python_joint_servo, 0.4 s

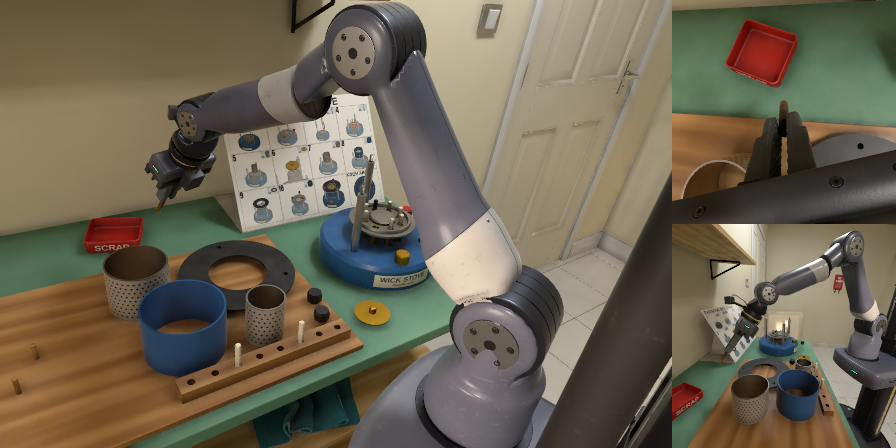R joints -5 45 69 -3 32 5, 712 47 174, 55 2 -84, 3 -100 0, 9. Torso joints 497. Base. Camera -44 524 650, 51 -69 -51, -77 -64 10
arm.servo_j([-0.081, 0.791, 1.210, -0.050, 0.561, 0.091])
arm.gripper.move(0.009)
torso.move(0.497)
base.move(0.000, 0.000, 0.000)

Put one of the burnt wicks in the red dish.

arm.servo_j([-0.088, 0.997, 1.032, 0.138, 0.429, -0.185])
arm.gripper.move(0.006)
